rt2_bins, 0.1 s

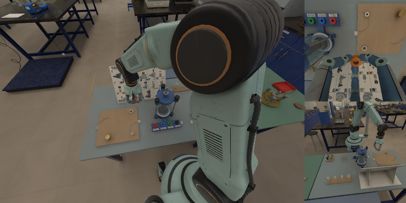R 416 241 208, 0 1 -100, 50 87 1, 22, tips 0 -17 146, 17 10 146, -17 10 146. Base. Camera 41 198 718, 56 -9 -82, -16 -99 0

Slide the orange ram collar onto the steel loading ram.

0 129 112 139 128 128 128 243 128 128 128 128 128 128 128 128 128 128 128 128
